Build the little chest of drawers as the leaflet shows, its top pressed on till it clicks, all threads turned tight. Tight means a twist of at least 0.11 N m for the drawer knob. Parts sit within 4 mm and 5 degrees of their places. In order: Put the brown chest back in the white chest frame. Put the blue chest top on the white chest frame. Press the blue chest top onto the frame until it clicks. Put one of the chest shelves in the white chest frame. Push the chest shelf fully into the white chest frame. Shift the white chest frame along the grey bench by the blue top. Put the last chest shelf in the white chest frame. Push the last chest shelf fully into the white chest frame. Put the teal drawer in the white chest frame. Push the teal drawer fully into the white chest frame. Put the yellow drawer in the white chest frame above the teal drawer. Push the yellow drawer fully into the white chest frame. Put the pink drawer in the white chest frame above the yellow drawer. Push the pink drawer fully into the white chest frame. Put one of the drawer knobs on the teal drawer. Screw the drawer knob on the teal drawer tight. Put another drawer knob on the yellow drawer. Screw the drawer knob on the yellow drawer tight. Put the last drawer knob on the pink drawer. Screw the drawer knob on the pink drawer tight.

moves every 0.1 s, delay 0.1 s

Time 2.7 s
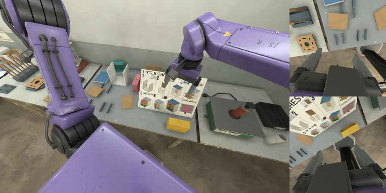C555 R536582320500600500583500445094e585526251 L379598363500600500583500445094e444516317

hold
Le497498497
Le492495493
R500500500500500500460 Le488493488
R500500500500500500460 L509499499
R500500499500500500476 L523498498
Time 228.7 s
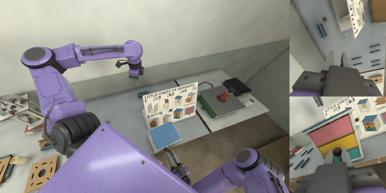C555 R538671269461500592590522538024e599604251 L487614358500600500480500402024e409554327

R498499505495500512500
R498499504493500519500
R499499503490500526500
R499500503487500532500
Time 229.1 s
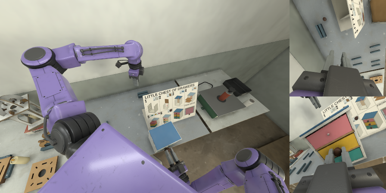C555 R537671271462500592587534536024e600604251 L487614358500600500480500402024e409554327

R499500502488500530500e512502487
R499500501492500520500
hold
hold
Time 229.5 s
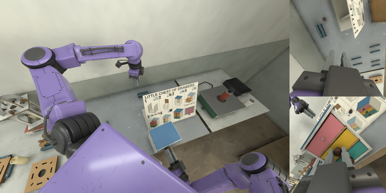C555 R537671272462500592571564529024e603605247 L487614358500600500480500402024e409554327

hold
R499500501491500521490
R499500502483500542500
R499499502476500560500e513502481
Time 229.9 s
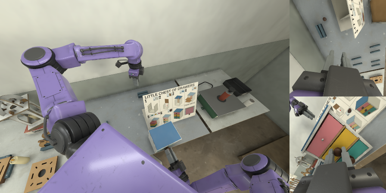C555 R537670272462500592567568528024e604605246 L487614358500600500480500402024e409554327

R500499502474500565500
R500499501473500566500
R500500501473500566500e512503479
R500499501473500566500
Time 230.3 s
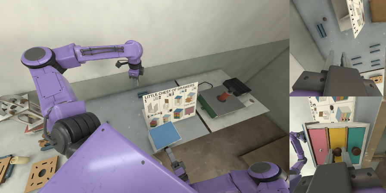C555 R536671273462500592505600502024e608606239 L487614358500600500479500402024e409554327

R500499501473500566500e509503482
R500499501473501567500
R500500501473501567500e507504481
R501500501473501567500
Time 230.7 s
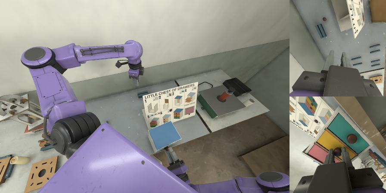C555 R536670273461500592436572473024e611607233 L487614358500600500480500402024e409554327

R501500501473500566500
R501500501473500566500e505503483
R501500500473501566500
R501500500473501566500
